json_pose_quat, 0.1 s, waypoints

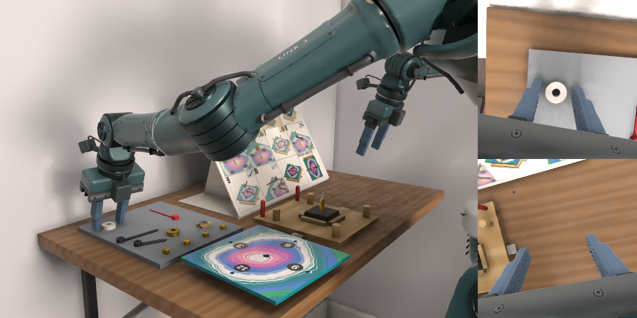R 365 -229 133, 32 0 -95, 7 -100 2, 76. L 637 335 26, 35 -3 -93, -8 -100 0, 40. Base. Camera -147 773 354, 67 -71 -23, -72 -69 0
{"right": {"position": [0.365, -0.229, 0.133], "rotation": [0.004, 0.986, 0.035, 0.164], "gripper": 0.076}, "left": {"position": [0.637, 0.335, 0.026], "rotation": [0.008, 0.983, -0.042, 0.181], "gripper": 0.040}, "base": [0.000, 0.000, 0.000]}

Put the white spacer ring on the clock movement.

{"right": {"position": [0.366, -0.228, 0.134]}, "left": {"position": [0.636, 0.334, 0.027], "gripper": 0.000}, "base": [0.000, -0.001, 0.000]}
